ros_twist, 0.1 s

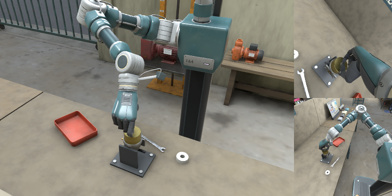R 575 -99 136, 0 -1 -100, 96 28 0, 0, tips 17 36 106, 18 57 109, 7 45 63, -10 43 56, -22 42 51. Camera 1126 168 686, -77 -30 -56, -37 93 1

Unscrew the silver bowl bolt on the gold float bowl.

twist: {linear: {x: 0.004, y: 0.005, z: 0.002}, angular: {x: 0.02, y: 0.01, z: 1.18}}
gripper: {position: 0.000}
thumb: {thumb_x: 0.000, thumb_y: 0.000, thumb_z: 0.000}
index: {index_x: 0.000, index_y: 0.000, index_z: 0.000}
middle: {middle_x: 0.000, middle_y: 0.000, middle_z: 0.000}
ring: {ring_x: 0.000, ring_y: 0.000, ring_z: 0.000}
little: {little_x: 0.000, little_y: 0.000, little_z: 0.000}
